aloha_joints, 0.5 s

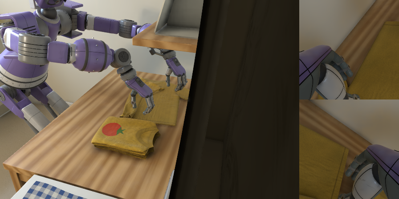R joints -48 144 71 89 69 -58 62, 637 -144 68, -10 0 -100, 100 0 -10, 38, tips 15 20 124, 21 73 125, 4 73 125, -12 74 121. L joints 115 23 -80 59 72 -61 15, 705 102 68, -10 3 -99, -92 37 10, 38, tips 15 -20 124, 21 -73 125, 4 -74 125, -12 -73 122. Torso joints 324. Base. Camera 958 -950 592, -29 82 -49, 94 35 3
[2.004, 0.405, -1.396, 1.028, 1.264, -1.070, 0.260, 0.40, 0.015, -0.020, 0.124, 0.021, -0.073, 0.125, 0.004, -0.074, 0.125, -0.012, -0.073, 0.122, -0.844, 2.505, 1.237, 1.550, 1.205, -1.016, 1.077, 0.40, 0.015, 0.020, 0.124, 0.021, 0.073, 0.125, 0.004, 0.073, 0.125, -0.012, 0.074, 0.121, 0.324, 0.000, 0.000, 0.000]

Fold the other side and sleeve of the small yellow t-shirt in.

[2.005, 0.410, -1.397, 1.043, 1.261, -1.073, 0.270, 0.40, 0.015, -0.020, 0.124, 0.021, -0.073, 0.126, 0.004, -0.074, 0.125, -0.013, -0.073, 0.122, -0.841, 2.500, 1.237, 1.559, 1.203, -1.018, 1.081, 0.40, 0.015, 0.019, 0.124, 0.021, 0.074, 0.125, 0.004, 0.074, 0.125, -0.013, 0.073, 0.122, 0.324, 0.061, 0.008, -0.044]
